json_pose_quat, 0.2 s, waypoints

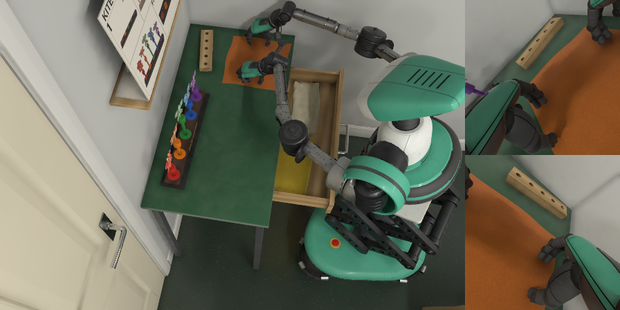R 750 -285 779, 1 -3 -100, 95 32 0, 51, tips 15 14 125, 23 80 125, 6 80 125, -10 40 66, -22 39 60. L 678 -109 781, 1 -3 -100, -99 -14 -1, 52, tips 15 -13 125, 24 -80 125, 6 -80 126, -10 -40 66, -21 -39 59. Base. Camera 131 839 2293, 26 -37 -89, -85 -53 -2
{"right": {"position": [0.750, -0.285, 0.779], "rotation": [0.012, 0.583, 0.812, -0.012], "gripper": 0.051, "thumb": [0.015, 0.014, 0.125], "index": [0.023, 0.080, 0.125], "middle": [0.006, 0.080, 0.125], "ring": [-0.010, 0.040, 0.066], "little": [-0.022, 0.039, 0.060]}, "left": {"position": [0.678, -0.109, 0.781], "rotation": [0.007, 0.755, -0.656, 0.014], "gripper": 0.052, "thumb": [0.015, -0.013, 0.125], "index": [0.024, -0.080, 0.125], "middle": [0.006, -0.080, 0.126], "ring": [-0.010, -0.040, 0.066], "little": [-0.021, -0.039, 0.059]}, "base": [0.000, 0.000, 0.000]}

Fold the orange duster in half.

{"right": {"position": [0.750, -0.286, 0.779], "rotation": [0.013, 0.583, 0.812, -0.012], "thumb": [0.015, 0.013, 0.125], "index": [0.024, 0.080, 0.125], "middle": [0.006, 0.081, 0.125], "little": [-0.021, 0.039, 0.060]}, "left": {"position": [0.678, -0.108, 0.781], "rotation": [0.007, 0.755, -0.655, 0.014], "gripper": 0.051, "middle": [0.007, -0.080, 0.125], "ring": [-0.010, -0.040, 0.065], "little": [-0.021, -0.040, 0.060]}}
